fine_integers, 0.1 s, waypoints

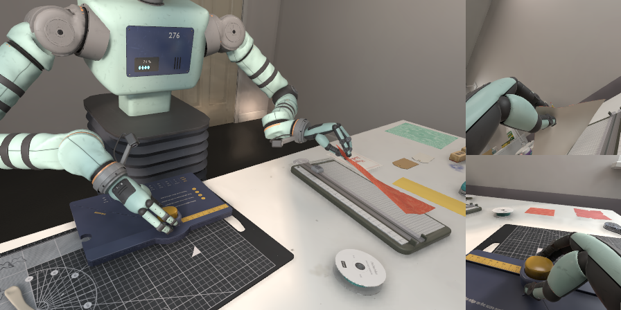R 473 -158 773, 16 65 -74, 98 -16 7, 38, tips 12 14 104, 19 64 105, 4 65 106. L 570 269 853, 82 17 -54, -49 -29 -83, 0, tips 13 -33 105, 16 -42 105, 3 -37 105. Camera 911 -357 1143, -70 56 -43, 60 80 7
47335,-15752,77293,-19558,-17160,-8204,3796,1221,1375,10433,1885,6376,10536,410,6487,10560,56963,26946,85301,-18961,12767,-8692,0,1253,-3313,10481,1649,-4216,10537,304,-3677,10493

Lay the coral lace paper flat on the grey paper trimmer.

47377,-15739,77197,-19692,-17043,-8254,2339,1275,4060,9645,1797,4511,10037,355,5605,10343,56408,23906,82251,-19671,12927,-8687,0,1353,-4738,9949,1686,-3306,10179,339,-3409,10340
